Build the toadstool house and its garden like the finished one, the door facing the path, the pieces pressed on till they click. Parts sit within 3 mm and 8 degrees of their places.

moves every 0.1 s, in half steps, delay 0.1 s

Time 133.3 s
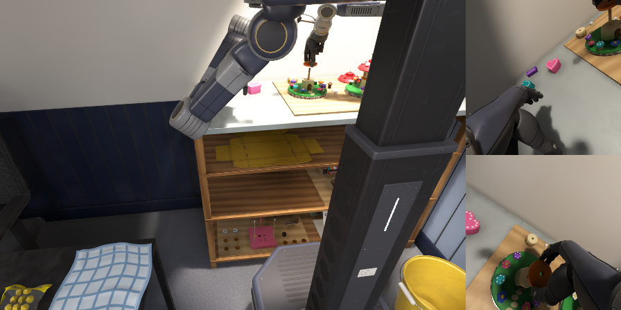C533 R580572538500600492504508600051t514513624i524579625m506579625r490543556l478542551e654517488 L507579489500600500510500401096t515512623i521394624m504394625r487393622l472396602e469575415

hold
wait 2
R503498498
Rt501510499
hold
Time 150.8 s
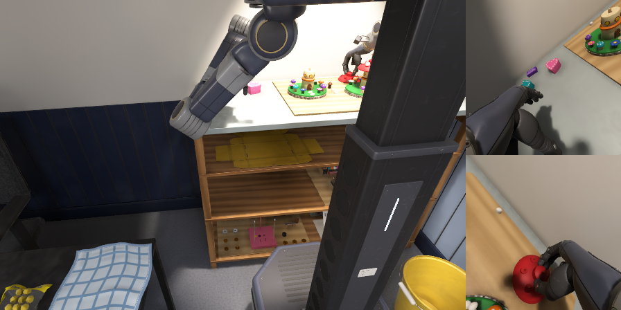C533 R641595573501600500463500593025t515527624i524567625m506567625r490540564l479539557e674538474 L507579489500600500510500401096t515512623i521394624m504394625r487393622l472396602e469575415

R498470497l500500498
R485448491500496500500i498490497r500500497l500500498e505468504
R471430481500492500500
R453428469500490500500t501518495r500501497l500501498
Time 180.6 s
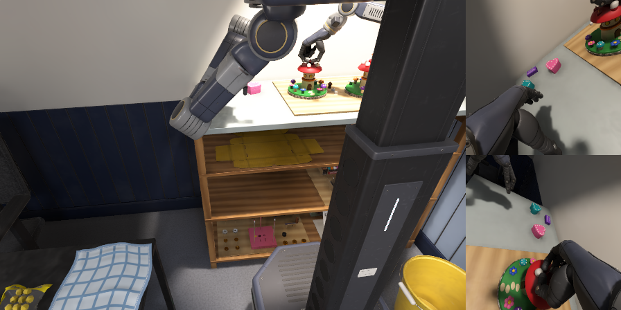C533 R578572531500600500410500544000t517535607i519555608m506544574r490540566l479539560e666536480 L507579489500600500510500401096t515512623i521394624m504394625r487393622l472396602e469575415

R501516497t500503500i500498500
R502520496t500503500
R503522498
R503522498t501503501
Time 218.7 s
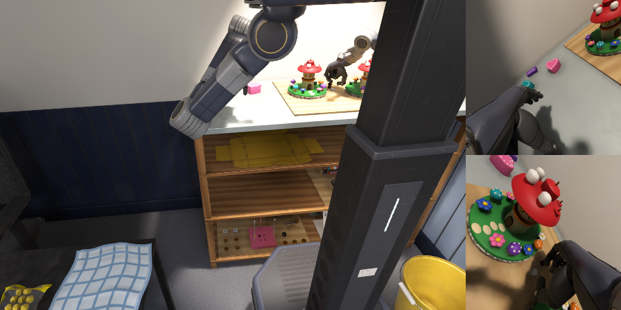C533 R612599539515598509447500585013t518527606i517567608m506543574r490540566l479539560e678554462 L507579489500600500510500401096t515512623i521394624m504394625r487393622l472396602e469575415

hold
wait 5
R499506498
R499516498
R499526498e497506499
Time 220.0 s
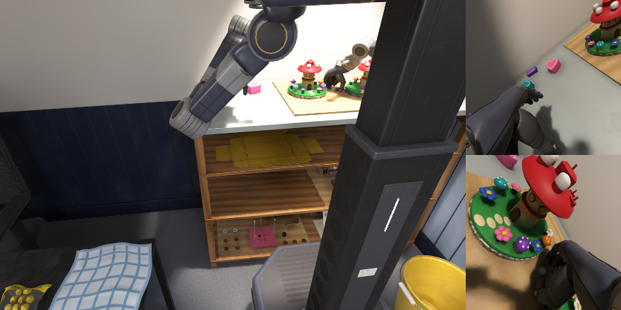C533 R611605539515598509447500585013t518527606i517567608m506543574r490540566l479539560e677556461 L507579489500600500510500401096t515512623i521394624m504394625r487393622l472396602e469575415

hold
hold
Rt500505500i501495500
hold
Ri500495500
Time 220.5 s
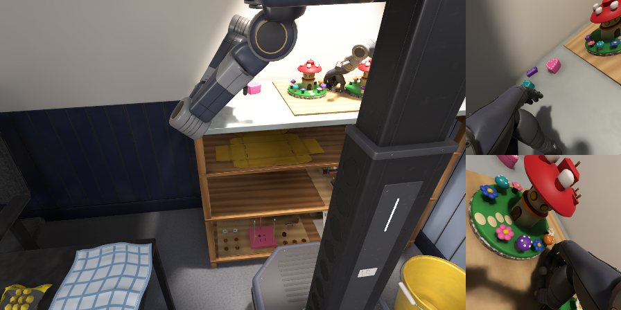C533 R611606539515598509447500585012t518528606i518566608m506543574r490540566l479539560e677557461 L507579489500600500510500401096t515512623i521394624m504394625r487393622l472396602e469575415

Ri500495500
Rt500501500i500495500
Ri500497500
Rt500500499i500498498m500500499r500500499l500500499
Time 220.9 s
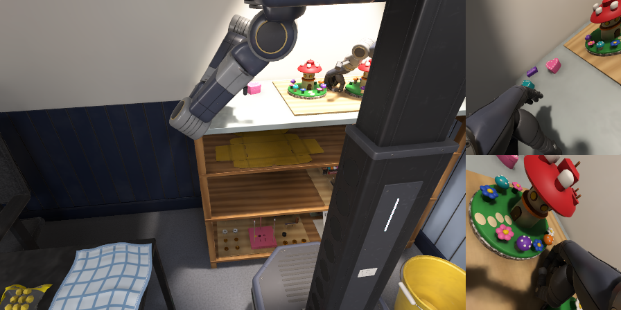C533 R611606539515598509447500585005t518532606i518560608m506543574r490540566l479539560e677557461 L507579489500600500510500401096t515512623i521394624m504394625r487393622l472396602e469575415

Rt500502498i500497497m500500497r500500497l500500497
R502494499
R500482500t501504499i501496499m500500497r500500497
R494460499500502500500t500503499m500500497r500500497l501501498
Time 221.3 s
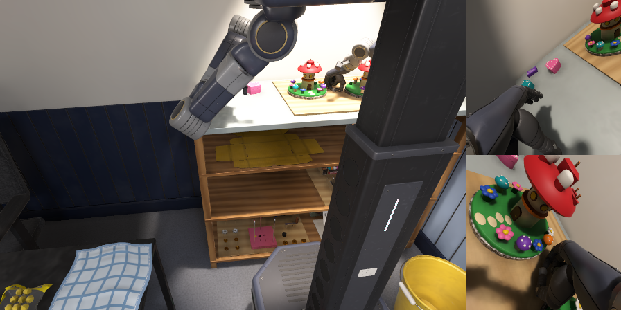C533 R612606539515598509447500585004t518532605i518559607m506543572r490540564l478539557e677557461 L507579489500600500510500401096t515512623i521394624m504394625r487393622l472396602e469575415

R488436496500506500500m500500497l501501498
R476420496500514500500m500500497r500500497l501501498e488464537
R460414497500524500500m500500497r500501497l500500498e475456552
R448414498500528500500e458456563
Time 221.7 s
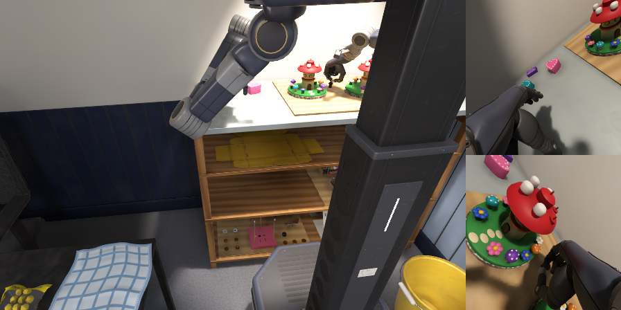C533 R609593539515598508452500588003t518533606i519559608m506543568r490540561l479540555e677551465 L507579489500600500510500401096t515512623i521394624m504394625r487393622l472396602e469575415

R446418497499530498500m500501498r500501498l500501498e446456567
R446426497499532498500e441456563
R447442496500530500500e435462554
R459462496500524500500m500500499r500501499e449474538
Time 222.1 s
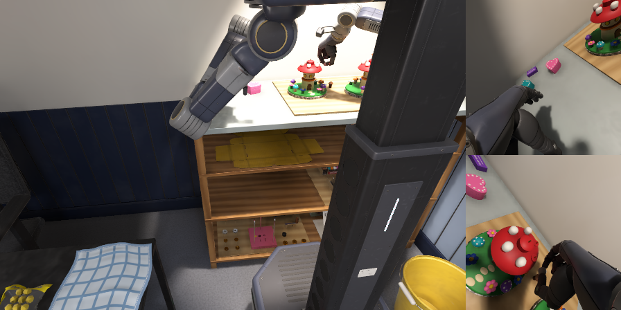C533 R597575539517598504473500596004t518533606i519559608m506544566r490541558l478541553e666542479 L507579489500600500510500401096t515512623i521394624m504394625r487393622l472396602e469575415

R475482498500514500500
R489494498500508500500
hold
R502500499
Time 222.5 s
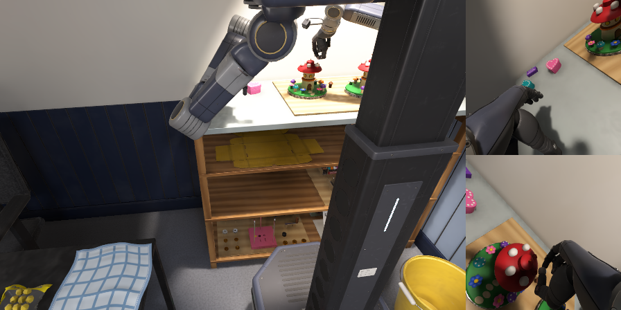C533 R590570539517598502486500599004t518533606i519559608m506544565r490542557l478542552e657538485 L507579489500600500510500401096t515512623i521394624m504394625r487393622l472396602e468575415

hold
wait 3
R503500498
hold
hold
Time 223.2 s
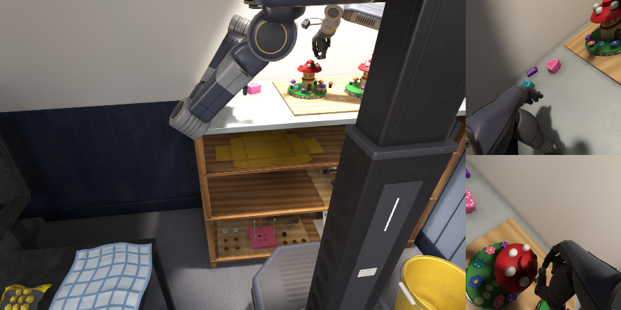C533 R590570539517598502486500599004t518533606i519559608m506544565r490542557l478542552e657538485 L507579489500600500510500401096t515512623i521394624m504394625r487393622l472396602e468575415

hold
R499502498504500499500
R499504498511498498500
R501506497515498497500
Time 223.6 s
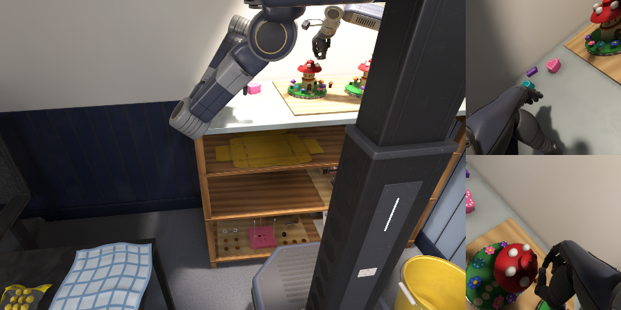C533 R590570539518598504486498599004t518533606i519559608m506544565r490542557l478542552e658538485 L507579489500600500510500401096t515512623i521394624m504394625r487393622l472396602e468575415

R502508499518498498500
R501510497515498497500
R501512497509500499500
R502514499
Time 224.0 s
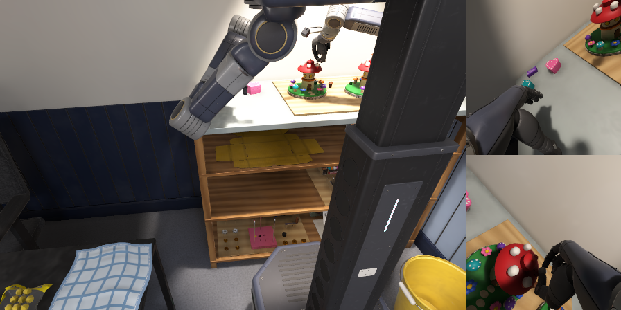C533 R590573539520597516484487598004t518533606i519559608m506544565r490542557l478542552e659540483 L507579489500600500510500401096t515512623i521394624m504394625r487393622l472396602e468575415

R502514499
R502508499
hold
Rt500501500i500495497
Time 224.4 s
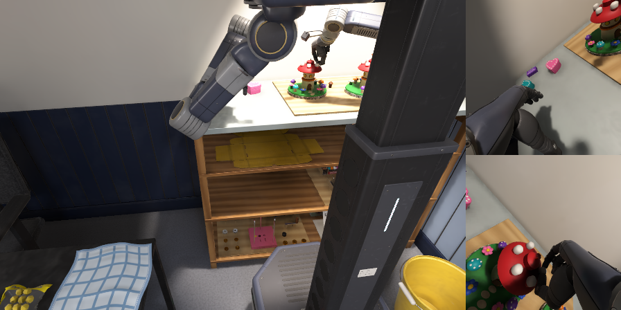C533 R590575539520597516485487598003t518534606i519559608m506544565r490542557l478542552e659542483 L507579489500600500510500401096t515512623i521394624m504394625r487393622l472396602e468575415

hold
Ri500496498
Rt500501500i501499500
Rt500499500i500501501
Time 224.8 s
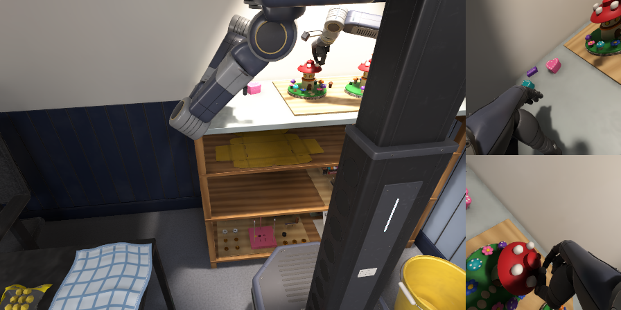C533 R590575539520597516485487598004t518533606i518559608m506544565r490542557l478542552e659542483 L507579489500600500510500401096t515512623i521394624m504394625r487393622l472396602e468575415

Rt500498500i500502500
Rt500496501i500503499
Rt500496500i500504499
Ri500504500m500500501
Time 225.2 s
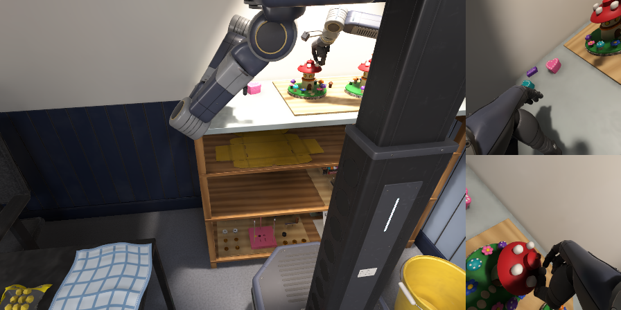C533 R590575540520597516485487598008t518530606i518562608m506544565r490542557l478542552e659542483 L507579489500600500510500401096t515512623i521394624m504394625r487393622l472396602e468575415

Rm500499505r500498503l500499503
Ri499501500m500500506r500497504
R501498497m500500506r500499506l500500503
R501496497m500500505l501499504
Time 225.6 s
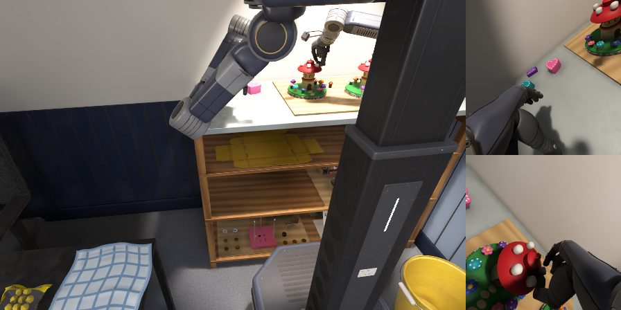C533 R590575539520597516485487598011t518528606i518565608m506544570r490540561l478541555e659542483 L507579489500600500510500401096t515512623i521394624m504394625r487393622l472396602e468575415

R502492499494500502500r500501503l501498503
R502488499488500503500t500504501i501495500r500500503l501498504
R500486500485502503500m500500501e495482508
R500486500487502502500i501495500l500500501
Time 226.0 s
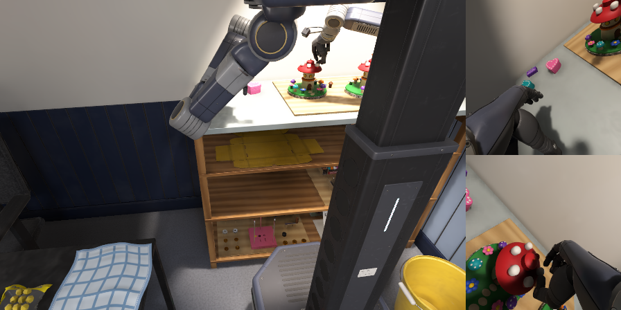C533 R590573539518598510485493599008t518530606i518563608m506543573r490540565l479539559e659541483 L507579489500600500510500401096t515512623i521394624m504394625r487393622l472396602e468575415

R499488498489500502500t499503500i500495500
R501492497494500502500i500495500
Rt499502500i500495500
R502502499t500503500i501494500
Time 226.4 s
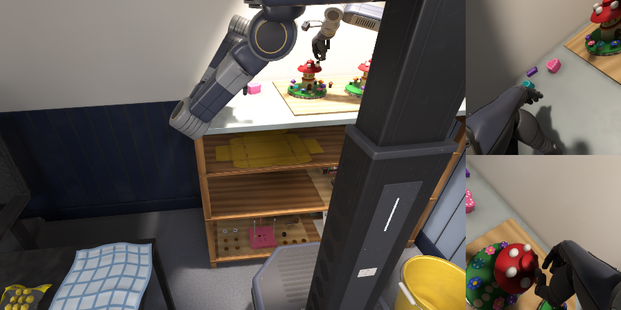C533 R590571539517598503486499599002t517534607i518557608m506543574r490540566l479539559e658538485 L507579489500600500510500401096t515512623i521394624m504394625r487393622l472396602e469575415

R501508497t500503500i501495500
R501512497t500503499i500496499
R501514497t500503499i500498499
R502520496t500503500
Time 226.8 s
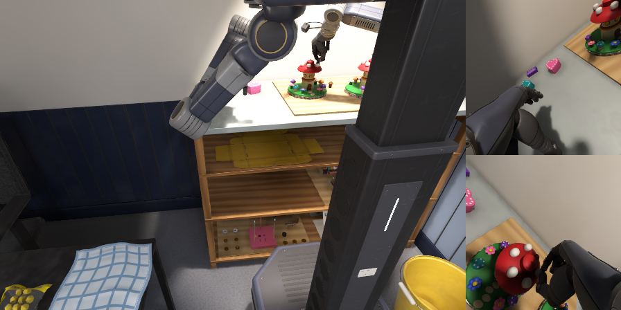C533 R590573539517598504486499599000t517537606i519552607m506543574r490540566l479539559e658539484 L507579489500600500510500401096t515512623i521394624m504394625r487393622l472396602e469575415

R503522498497500499500
R503524498t501503501
Rt501503501
R504524499
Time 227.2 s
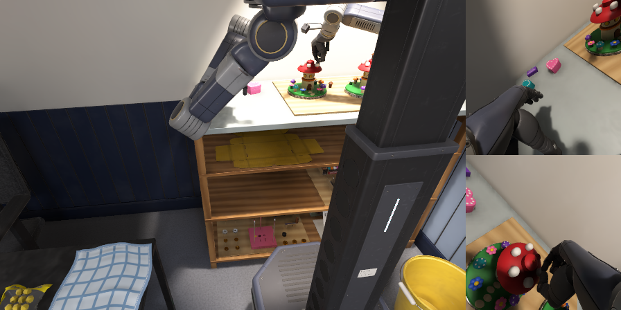C533 R590573539517599504486498599000t516538605i519552606m506543574r490540566l479539559e658540484 L507579488500600500510500401096t515512623i521394624m504394625r487393622l472396602e469575415

hold
Ri500501502
R504522499t501500501i499502502
R502510499500500500500t502500500i500500501r500500499
R502498499t502501500i500499501m500500498r500500498l500500499
R500490500t502498501i500503502m500500499r500500499
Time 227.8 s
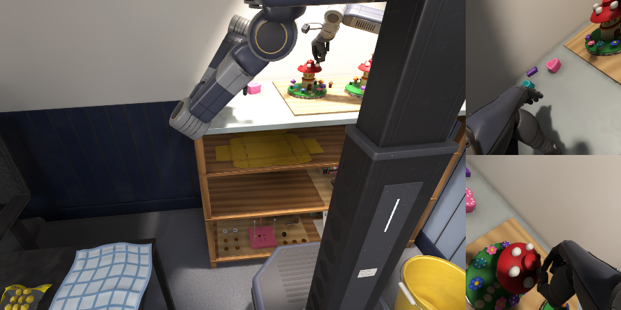C533 R590573539516599504486498599000t516538605i519552606m506543574r490540566l479539559e658540484 L507579489500600500510500401096t515512623i521394624m504394625r487393622l472396602e469575415

R497484502t500493502i498510502
R485480514502506503500t500490501i498514501m500500502r500500501l500500501
R471482533502514506500t499491501
R455488556498520508500t500495500e438478529
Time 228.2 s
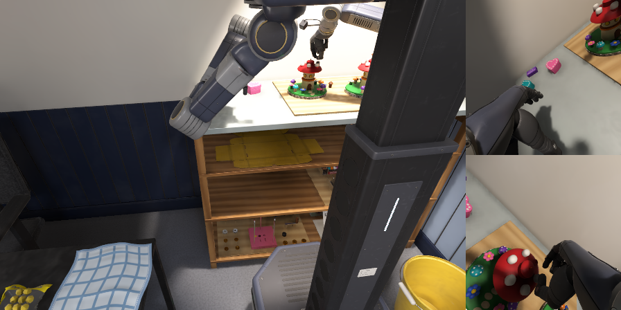C533 R587570542515599504489498599007t517531606i518563608m506543574r490540565l478539559e656539486 L507579489500600500510500401096t515512623i521394624m504394625r487393622l472396602e469575415

R446490571499524510500e420474531
R441490577500526512500i500501500e409480526
R441488577502526513500e402478521
R446488571503526512500e402476514
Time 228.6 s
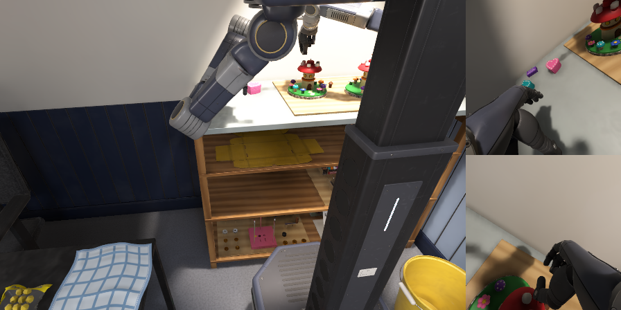C533 R575568558507600500508500600012t517528606i518566608m506543575r490540566l478539560e639534492 L507579489500600500510500401096t515512623i521394624m504394625r487393622l472396602e469575415

R452490562502524511500e408470505
R465496545503516508500e426480500
R480500528503510505500e455490496
R493500512
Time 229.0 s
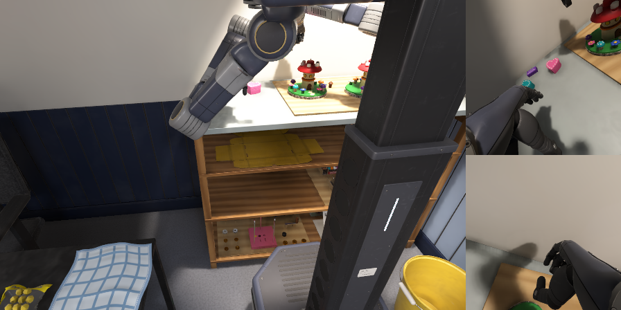C533 R565567571501600500523500597012t517528606i518567608m506543575r490540566l478539560e619529494 L506579489500600500510500401096t515512623i521394624m504394625r487393622l472396602e469575415

hold
hold
hold
hold
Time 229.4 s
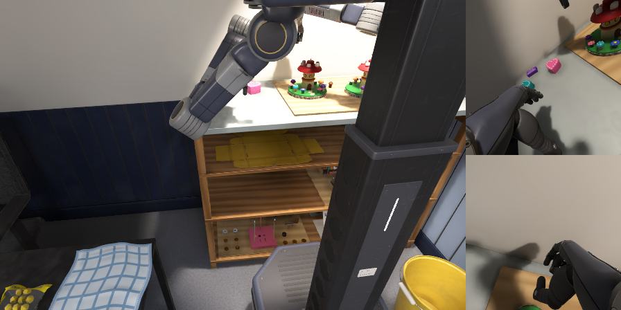C533 R564567572500600501524499597012t517528606i518567608m506543575r490540566l478539560e617528493 L507579489500600500510500401096t515512623i521394624m504394625r487393622l472396602e469575415

hold
Rt500499501i500501502
Rt501493509i499509511m499501511
Rt501479517i501524517m498514534
Rt500469516i503532514m499544547
Rt498469508i506528505m501558538
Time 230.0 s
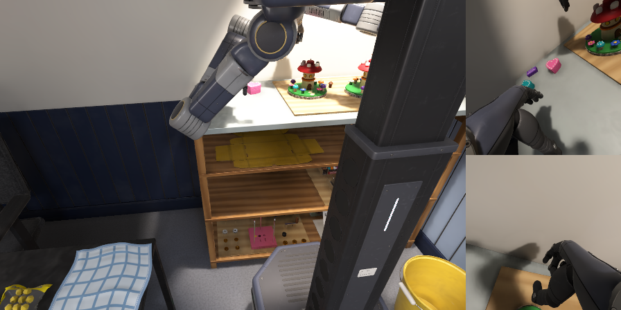C533 R564567572500600501524499597036t519515619i517583623m505548597r490540566l478539560e617528493 L506579489500600500510500401096t515512623i521394624m504394625r487393622l472396602e469575415

Rt498479501i506513500m502548518
Rt497490499i504506499m502527503
Rt498496499
hold
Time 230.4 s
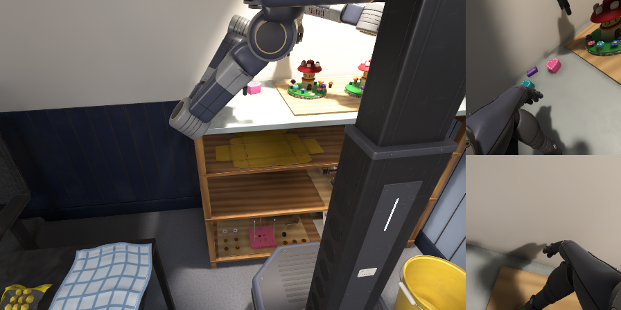C533 R564567572500600501524499597096t516488623i524605625m507604626r490540566l478539560e617528493 L506579489500600500510500401096t515512623i521394624m504394625r487393622l472396602e469575415

hold
R503492498t500509501i500489501m500492499
R503486498t500516501i500488501m500488499
R511484498500502500500t500515501i500488500m500488500
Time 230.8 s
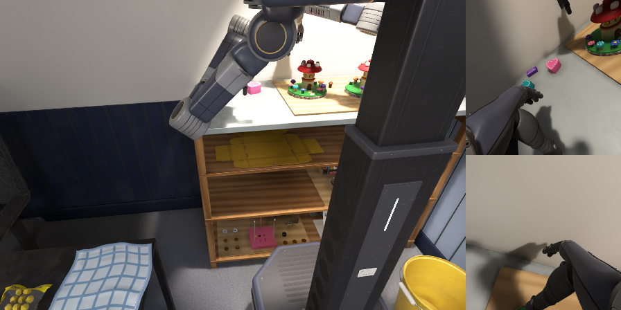C533 R564566572500600501524499597093t515493624i524599626m507602625r490540566l478539560e617528493 L506579489500600500510500401096t515512623i521394624m504394625r487393622l472396602e469575415

R522484497500504500500t500512500i500489499m500487500
R540484500500508500500t500513500i500488500m500487500
R557488499500512500500t500514500i500487500m500488500
R569496496500514500500t500513500i500487500m500488500
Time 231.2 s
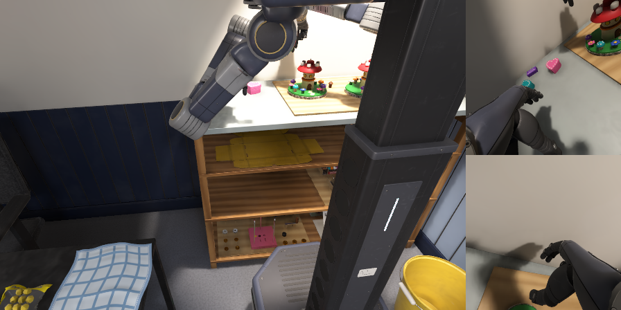C533 R571563572501600501529499596060t515510624i524584625m507585625r490540566l478539560e620527494 L506579489500600500510500401096t515512623i521394624m504394625r487393622l472396602e469575415

R573504491498516501500t500510500i500488500m500488500
R574512485498516501500t500508500i500494500m500488500
R571518480500516500500t500502500i500499500m500499500l501500499e557520492
R566524473500516500500i500497500m500498500l501500500e557520489
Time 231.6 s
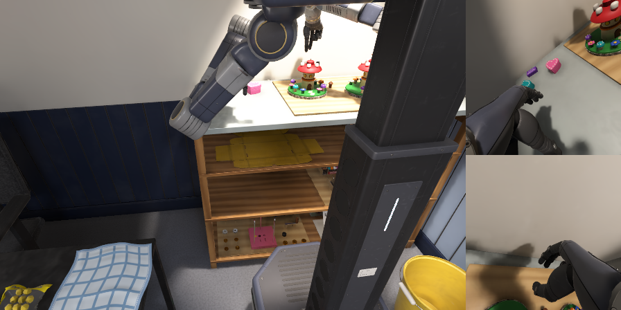C533 R586565570500600500540500592034t515522624i524572625m507571625r490540566l478539560e632530493 L507579489500600500510500401096t515512623i521394624m504394625r487393622l472396602e469575415

R562530467500516500500t500500499i500499500m500499500e552526488
R557534463500516500500t500505499i500497500m500495499r500501499l500500499e550530484
R552538459500514500500t500501500i500499500m499500500r500500501l500500501e546532482
R548542457498514501500t500504500i500498500m500499500r500500499l500500499e543534479
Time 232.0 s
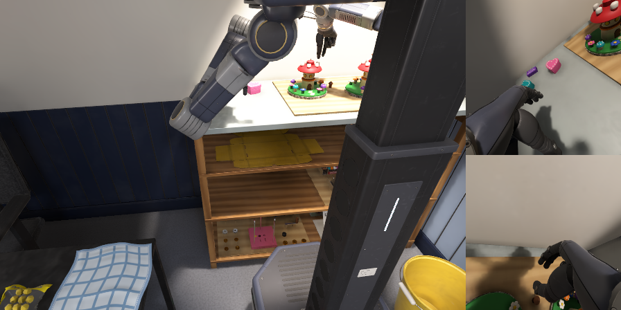C533 R600572563500600501551499586031t515524624i524570625m507569625r490540565l479539559e645536490 L507579489500600500510500401096t515512623i521394624m504394625r487393622l472396602e469575415

R543542455498514501500t500500501r500500501l500500501e538534478
R536546457499512498500t500502500m500498500l500500499e532534476
R531550460499510498500t500499500m500501500l500500501e528534477
R524548470500508500500m500500501e520530480
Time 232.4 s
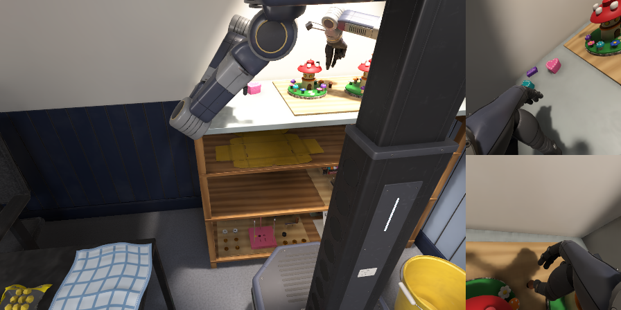C533 R608582553500600500559500581028t515526624i524569625m506569625r490540566l479539559e654543485 L507579489500600500510500401096t515512623i521394624m504394625r487393622l472396602e469575415

R514542481
R506530491m500499500
R502520496
hold
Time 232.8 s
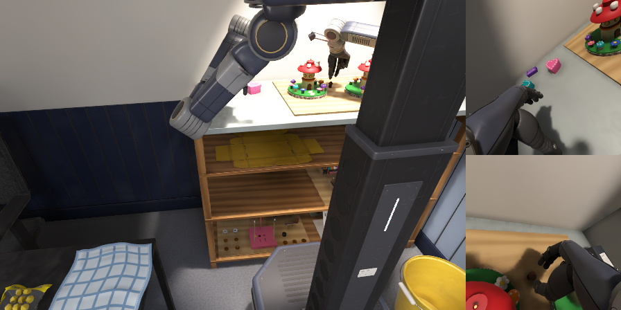C533 R611591550500600500561500579029t515525624i524569625m506569626r490540566l479539560e657549481 L507579489500600500510500401096t515512623i521394624m504394625r487393622l472396602e469575415

R501502497
hold
hold
R499506498500502500500
R499516498
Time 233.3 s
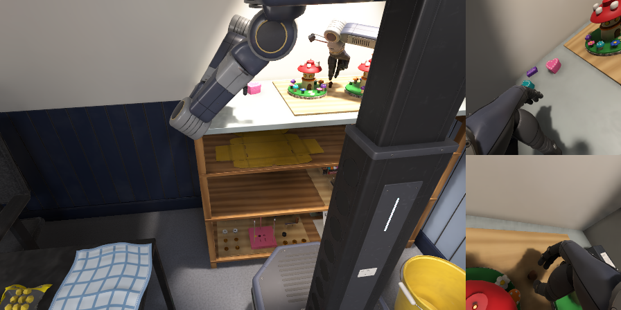C533 R611592550500600500561500579029t515525624i524569625m506569625r490540566l479539560e657550481 L507579489500600500510500401096t515512623i521394624m504394625r487393622l472396602e469575415

R499524498
R499528498
R501522497
R501516497498500501500
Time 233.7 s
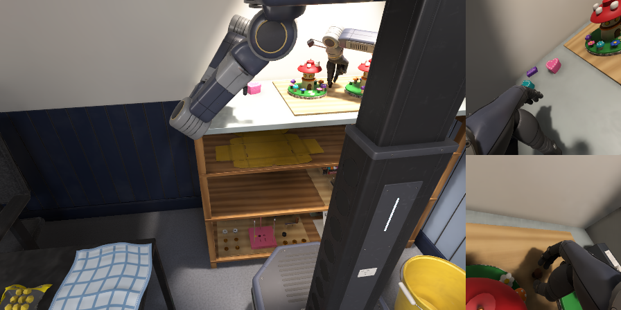C533 R611598550500600500562500579029t515525624i524569625m506569625r490540566l479539560e656552480 L507579489500600500510500401096t515512623i521394624m504394625r487393622l472396602e469575415

hold
hold
Rt500503500i500496500m500496500
Rt500504500m500495500
Ri500495500
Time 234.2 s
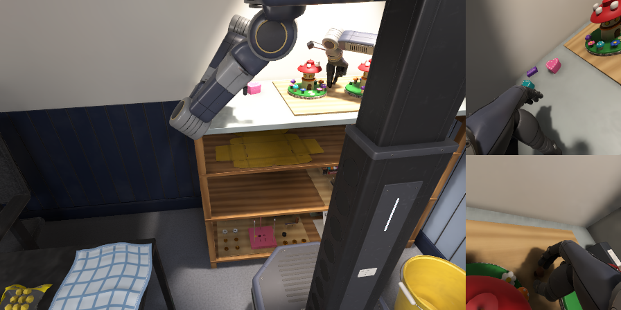C533 R611599550500600499562501579028t515525624i524568625m506568625r490540566l479539560e656553480 L507579489500600500510500401096t515512623i521394624m504394625r487393622l472396602e469575415

Rt500504500i500495500m500495500
Rt500503500i500495500m500495500
Rt500504500i500495500m500495500
Rt500499500i500499500m500499500
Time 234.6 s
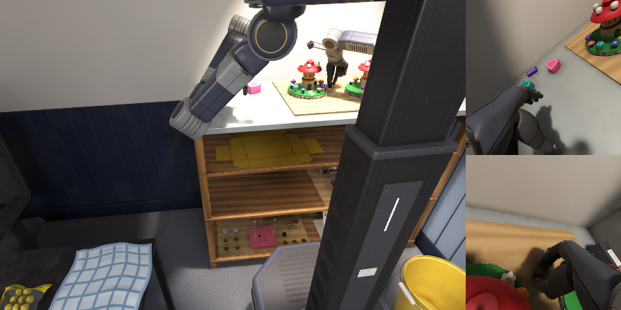C533 R611599550500600499562501579018t515529624i524562625m506562625r490540566l479539560e656553480 L507579489500600500510500401096t515512623i521394624m504394625r487393622l472396602e469575415

Rt500506499i499498499m500498499r500500499l500500499
Rt501511497i499496498m500496498r500500497l500500497
Rt501515496i499494498m500494497l501500497
R502498499r500500497
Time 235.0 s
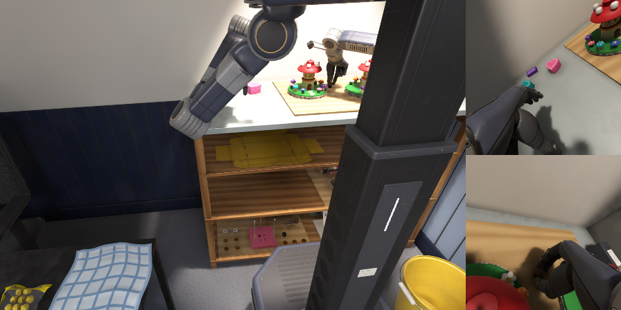C533 R611599550500600499562501579016t515530624i523561625m506561625r490540565l479539559e656553480 L507579489500600500510500401096t515512623i521394624m504394625r487393622l472396602e469575415

R502486499t501514496i499492498m499493497r500500497l501501497
R499470498
R494446494502498499500r500500497e502472513
R487426492500494500500r500500497l500500498e502460518
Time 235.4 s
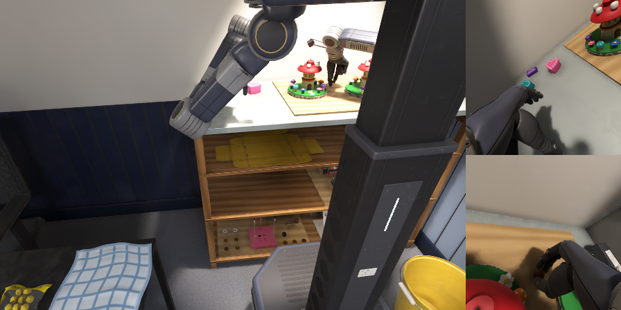C533 R611596550500600499562501579015t515531624i524560625m506560625r491540561l479540555e656552480 L507579489500600500510500401096t515512623i521394624m504394625r487393622l472396602e469575415

R474414486500486500500
R459412481500480500500r499501497l500500498
R449416476500476500500
R442420473500474500500e478460521
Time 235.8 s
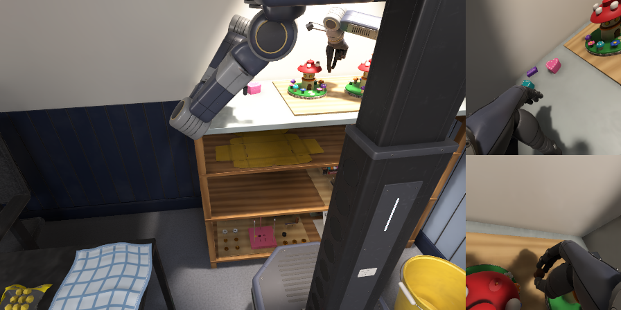C533 R605578547500600500554500584015t515531624i524560625m506560625r490540559l479540553e656544484 L507579489500600500510500401096t515512623i521394624m504394625r487393622l472396602e469575415

R438426471499472498500r500501499l500501499e475460521
R435434471500468500500e476462518
R437452469500468500500
R442470473500472500500m500494498r500501499l500501499
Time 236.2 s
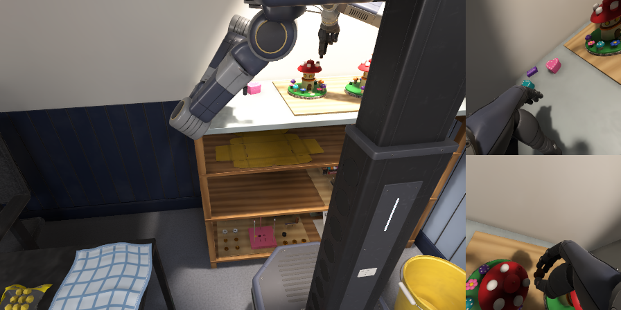C533 R591562542500600500534500594015t515531624i524560625m506560625r490541557l478541552e651535488 L507579489500600500510500401096t515512623i521394624m504394625r487393622l472396602e469575415

R458488480498480501500
R475500488499488503500
R490502492
hold
